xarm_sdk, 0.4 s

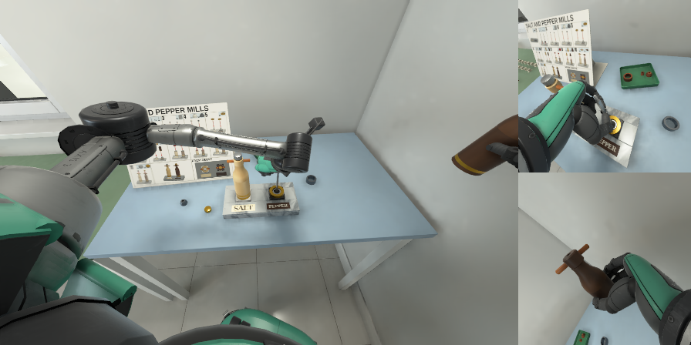R 486 -268 352, 70 70 -14, 71 -70 0, 47, tips 15 14 124, 20 75 125, 4 75 126, -12 73 122, -28 90 109. L 503 128 146, 35 -14 -93, -37 -93 0, 3, tips 18 -33 106, 18 -58 108, 7 -45 63, -10 -43 56, -22 -42 51. Base. Head 21 40. Camera 113 31 530, 66 28 -70, 36 -93 -3
right.set_servo_cartesian([486.0, -268.1, 352.3, 179.2, -81.9, 46.1])
right.set_gripper_position(412)
right.move_thumb(15.2, 13.8, 124.3)
right.move_index(20.2, 75.3, 125.5)
right.move_middle(4.3, 75.3, 125.6)
right.move_ring(-12.5, 72.9, 122.0)
right.move_little(-27.9, 90.1, 109.0)
left.set_servo_cartesian([503.1, 128.3, 146.1, 179.7, -22.1, -21.4])
left.set_gripper_position(26)
left.move_thumb(17.7, -33.4, 106.2)
left.move_index(18.3, -58.2, 108.1)
left.move_middle(6.5, -44.5, 62.8)
left.move_ring(-10.2, -43.3, 55.8)
left.move_little(-22.2, -42.2, 50.6)
base.move(0.0, 0.0, 0.0)
head.move(21.4, 40.2)

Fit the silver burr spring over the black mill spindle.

right.set_servo_cartesian([485.6, -268.2, 352.2, 179.3, -81.9, 46.1])
right.set_gripper_position(281)
right.move_thumb(16.0, 32.0, 121.7)
right.move_index(20.5, 64.4, 123.6)
right.move_middle(4.1, 70.7, 124.0)
right.move_ring(-12.3, 71.2, 121.8)
right.move_little(-27.8, 90.2, 109.0)
left.set_servo_cartesian([503.1, 128.6, 81.2, 179.7, -22.3, -21.3])
left.set_gripper_position(0)
left.move_thumb(17.9, -38.2, 103.5)
left.move_index(19.5, -51.5, 104.6)
left.move_middle(6.5, -44.6, 62.7)
left.move_ring(-10.3, -43.5, 55.6)
left.move_little(-21.8, -42.2, 50.5)
head.move(21.3, 40.2)
